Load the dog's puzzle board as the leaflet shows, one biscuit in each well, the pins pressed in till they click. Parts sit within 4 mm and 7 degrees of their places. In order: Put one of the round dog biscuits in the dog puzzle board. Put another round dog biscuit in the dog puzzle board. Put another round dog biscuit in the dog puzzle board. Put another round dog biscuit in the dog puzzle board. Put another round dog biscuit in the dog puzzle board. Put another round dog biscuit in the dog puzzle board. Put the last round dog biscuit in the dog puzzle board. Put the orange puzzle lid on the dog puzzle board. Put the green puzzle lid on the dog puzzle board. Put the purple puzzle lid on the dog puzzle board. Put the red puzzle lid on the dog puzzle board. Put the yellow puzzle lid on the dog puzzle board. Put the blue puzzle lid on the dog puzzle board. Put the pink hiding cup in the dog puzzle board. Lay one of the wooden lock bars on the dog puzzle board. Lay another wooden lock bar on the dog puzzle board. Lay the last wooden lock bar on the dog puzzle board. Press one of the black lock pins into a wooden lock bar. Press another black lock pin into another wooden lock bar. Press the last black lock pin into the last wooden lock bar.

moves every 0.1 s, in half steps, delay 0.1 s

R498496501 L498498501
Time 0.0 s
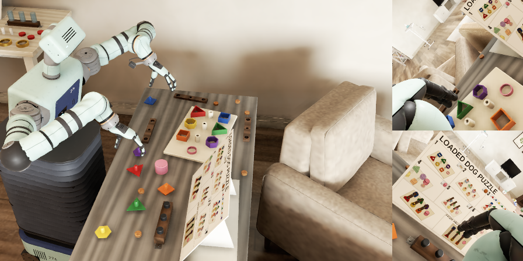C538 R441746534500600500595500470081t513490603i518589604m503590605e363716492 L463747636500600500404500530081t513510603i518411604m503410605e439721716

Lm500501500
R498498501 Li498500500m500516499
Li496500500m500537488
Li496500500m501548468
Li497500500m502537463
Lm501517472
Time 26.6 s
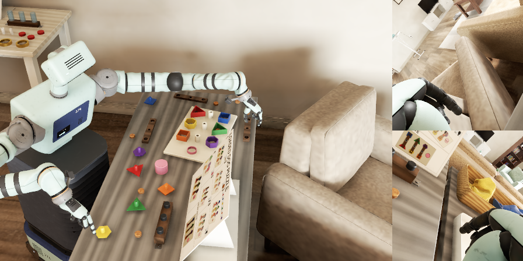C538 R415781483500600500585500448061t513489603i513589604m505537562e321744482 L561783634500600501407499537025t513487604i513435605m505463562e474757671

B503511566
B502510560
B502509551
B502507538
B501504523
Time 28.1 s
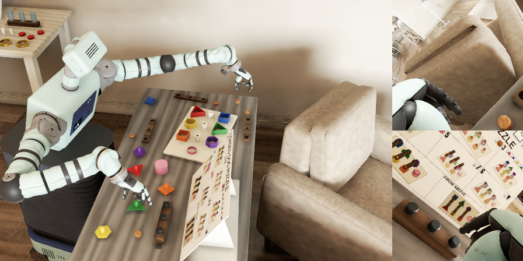C538 R448783506500600500595500469058t513491604i513587604m505537562e356744485 L557783687500600500401499515025t513487604i513435605m505463562e464757703

R497540472500490500500t500515501i500485501
R495550465500484500500t500513500i500486500
R495558461499482498500t500512500i500488500
R495554465501484497500t500505500i500495500
R495542477502488499500t501518498i501483498m500500498
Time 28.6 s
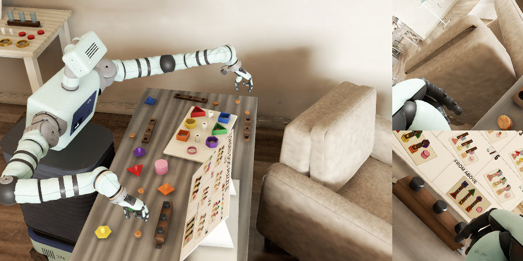C538 R447799496500600500599500484029t513510605i513567605m505537562e351747485 L557783687500600500401499515025t513487604i513435605m505463562e464757703

R496528486500492500500t500503500i500498500m501500500
R497516495t501513498i501487498m500500499
R497506499t499495501i499506501m500500501
hold
hold
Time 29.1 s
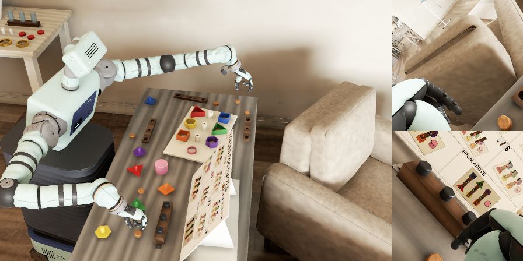C538 R447803495500600500599500486021t513516605i513562605m505537562e351749485 L557783687500600500401499515025t513487604i513435605m505463562e464757703

Rt500497500
R498498501t500502500i500499500
R498512501t500508499i500494499m500500499
R498526501t500503500i500497500m500500501
R498528501t501508499i501493499m500500499
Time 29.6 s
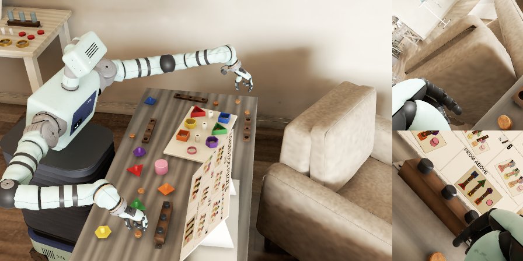C538 R447806495500600500599500486018t513518604i513561605m505537562e351751485 L557783687500600500401499515025t513487604i513435605m505463562e464757703

R498524501t500498500i500501500m500500501
R498518501t500498500
R498512501
hold
hold
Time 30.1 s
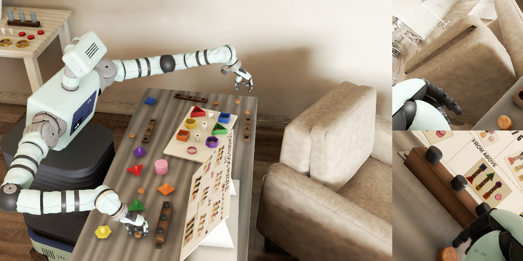C538 R447811495500600500599500486020t513517604i513562605m505536563e352754485 L557783687500600500401499515025t513487604i513435605m506463562e464757703

hold
Rt500505500i500496500
hold
Rt500505500
Rt500504500i500496500
Rt500504500i500496500
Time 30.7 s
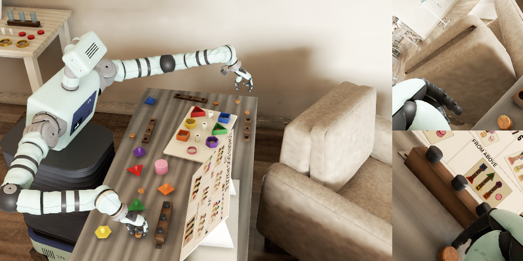C538 R447811495500600500599500486012t513522604i513558605m505536563e352754485 L557783687500600500401499515025t513487604i513435605m505463562e464757703

Rt500504500
Rt500502499i500498499m500500499
Rt501506498i501494498m500500498
Rt501510497i501490497m500500497
Ri501491498
R498488501m500500497 L499504498500498500500
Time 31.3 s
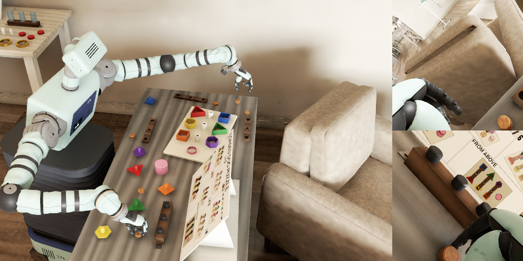C538 R447811495500600500599500486010t513524604i513556605m505537560e352754485 L557783687500600500401499515025t513487604i513435605m505463562e464757703

R498474501i501491498m500500497 L503518493500496500500
R500454507500498500500 L509534488500492500500
R502434515m500500497 L514552480500486500500
R509424537500498500500 L515560479499482498500
R516424565500498500500 L514560480499482498500
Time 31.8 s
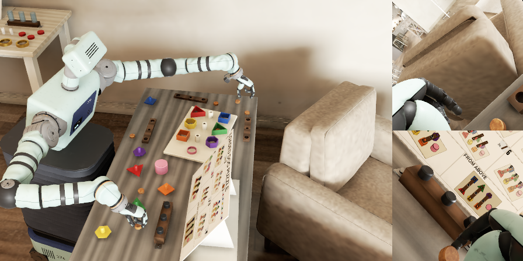C538 R449798499500600500599500488010t513524604i513556605m505537556e353749485 L560794683499600500400499505025t513487604i513435605m505463562e465761698

R524440589500498500500m500500498 L511548484501486497500
R529464604500498500500 L506532491502490499500
R529482612500496500500 L501516497500494500500
R530492613m500501498
R531496615502498499500
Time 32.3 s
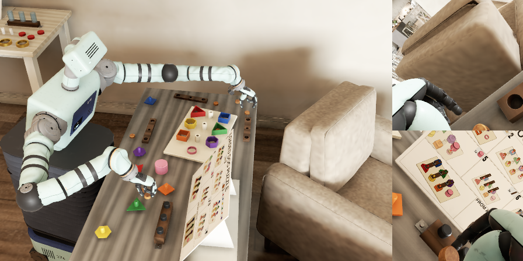C538 R457789527500600499599500490010t513524604i513556605m505537554e373756487 L563803680500600500400500496025t513487604i513435605m505463562e466764694

R531496615502496499500 L494496501
R531496615
R530496613500498500500
R530496613500496500500
R530498613
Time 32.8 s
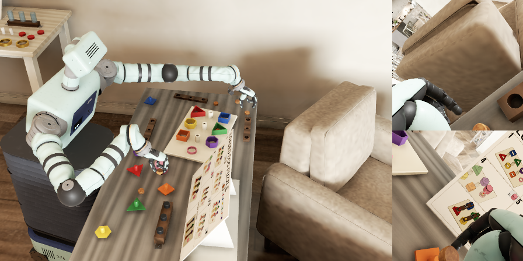C538 R467789562500600499600500493011t513524604i513556605m505538553e402760500 L562803680500600500400500497025t513487604i513435605m505463562e466764694

R530498613502498499500
R529496612502498499500e580506585
R529496612502496499500e572506590
R529496612e563502595
R529496612502498499500e554500599
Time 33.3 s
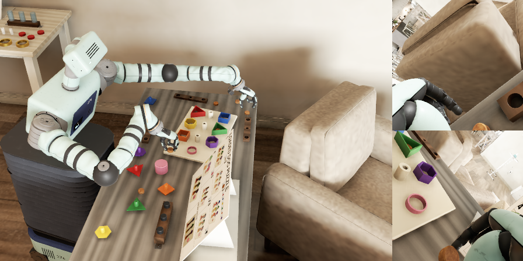C538 R475789591499600499600501495011t513524604i513556605m505538553e423759524 L562803680500600500400500497025t513487604i513435605m505463562e466764694

R530498610502498499500
R530500610503496498500
R530504610
R527512598502498499500
R519522577502498499500
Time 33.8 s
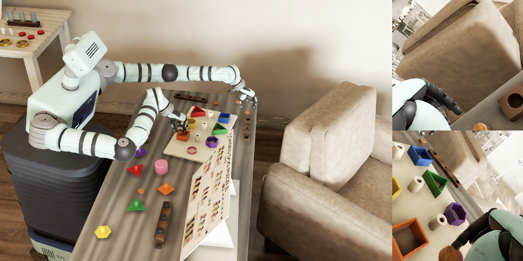C538 R483791621499600499600501497011t513524604i513556605m505538553e433758553 L562803681500600500400500497025t513487604i513435605m505463562e466764694

R512524549
R505522520
R500516504
hold
hold
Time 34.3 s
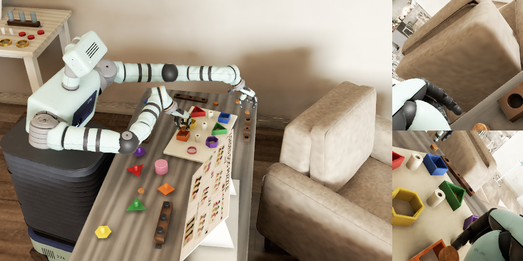C538 R485796629499600500600500498011t513524604i513556605m505538553e433760560 L562803680500600500400500497025t513487604i513435605m505463562e466764694

hold
hold
Rt500509498
R498496497 L493496500
hold
R498496497
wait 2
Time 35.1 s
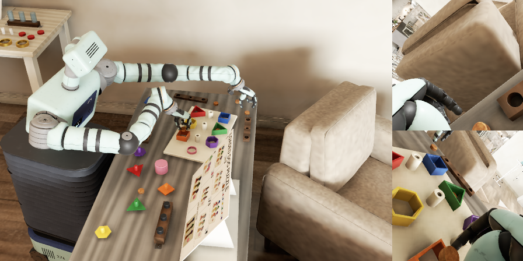C538 R485796628500600500600500498011t513524604i513556605m505538553e433761560 L562803681500600500400500497025t513487604i513435605m505463562e466764695

R497506499 L496510498t500497500i500502500
R497514499 L496524498i500503500
R497516499 L494526499t500493499i500507499m500500498
R497512499 L494522499t499500500i499500500m499500500
R497506499 L494516499t500496500i500504500
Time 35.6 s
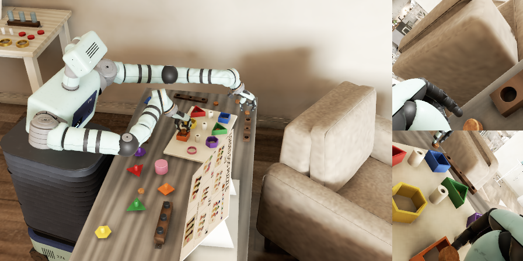C538 R485800628500600500600500498011t513524604i513556605m505538553e432763560 L562809680500600500400500497018t513482604i513439605m505463561e466767694

L494510499t500501501i500499501m500500501
R497498499
hold
Lt500501500
hold
Rt498493500i499503500
Rt498491501
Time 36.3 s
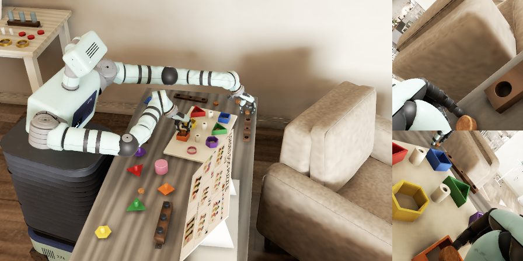C538 R486801628500600500600500498012t512523604i513556605m505538553e432763560 L562811680500600500400500497020t513483605i513438606m505463562e466768693

Rt498491500
Rt498491500i500503500
Rt499493499i502504500
Rt499497499i501504500
Rt500499500i502505500
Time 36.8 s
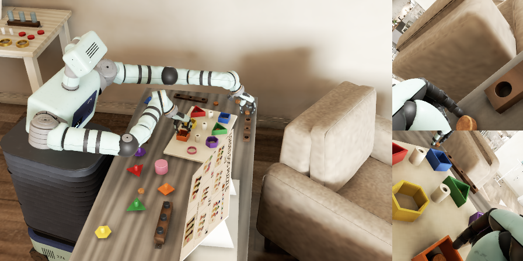C538 R486801628500600500600500498026t510511604i513561605m505538553e432763560 L562811680500600500400500497020t513484605i513438606m505463562e466768693

Ri502505500
Ri502504500
Ri502503500
Ri502501500
Ri502501500
hold
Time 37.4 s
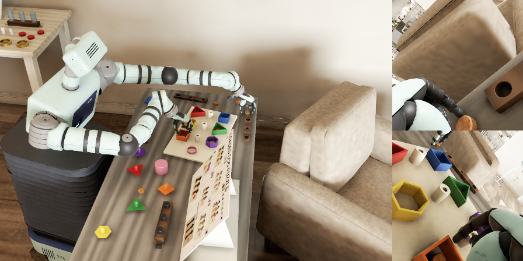C538 R486801628500600500600500498029t510511604i517567605m505538553e432763560 L562811680500600500400500497020t513484605i513438606m505463562e466768693

Rt503502500i496498500m500499510 Lt500496500i500504500
Rt503504500i496497500m500499509 Lt500494500i500506500
Rt502502500i496499500m500500508 Li500506500
Rt501503500i499498500 Lt500495500i500507500
Rt500499500i499500500m500500501 Lt500495500i500507500
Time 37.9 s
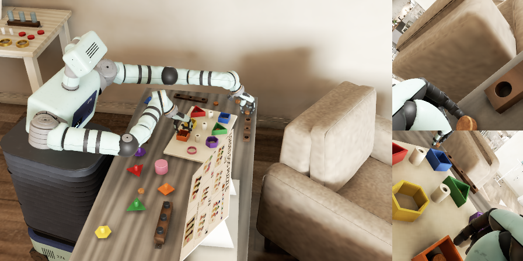C538 R486801628500600500600500498025t512514604i513566605m505537562e432763560 L562811680500600500400500497013t513479605i513443606m505463562e466768693

Lt500496499i500505499
Rt500499500 Lt500492498i501508497m500500498
Lt501488497i502511496m500500497
R496494498 L494494499t501488497
R494486490500498500500 L493480497t501487497i502512497m500500497
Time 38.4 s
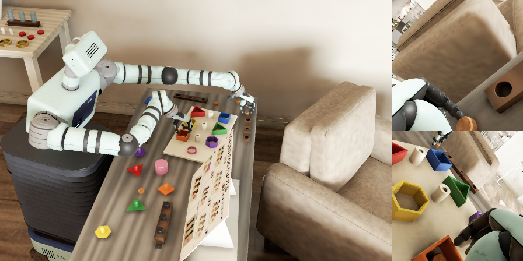C538 R485800628500600500600500498025t512513604i512565605m505537562e432763560 L562811680500600500400500497011t513478605i513446605m505463560e466768693

R487478480500496500500 L493462497m500500497
R476480461500490500500 L486442492502502499500
R466486441500484500500 L473428486
R458490420500480500500 L449430470500504500500m500500497
R452492407500476500500 L425440454e479496553
